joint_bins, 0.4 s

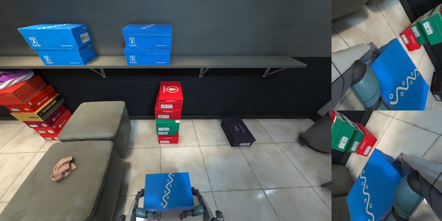R joints 11 18 -10 105 58 -26 54, 473 -100 259, 28 92 -27, 70 -39 -60, 119, tips 21 -44 130, 30 162 128, 6 165 129. L joints 12 22 -20 106 29 -17 87, 469 67 258, 35 -89 -29, -68 -45 58, 119, tips 21 44 130, 29 -163 128, 5 -165 129. Torso joints 161. Base. Head 0 42. Camera 304 0 1100, 74 0 -67, 0 -100 0

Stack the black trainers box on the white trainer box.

125 117 148 170 84 88 175 255 128 128 128 128 126 129 128 126 129 125 125 143 172 111 85 148 255 128 128 128 128 130 129 128 131 129 128 128 128 128 128 128
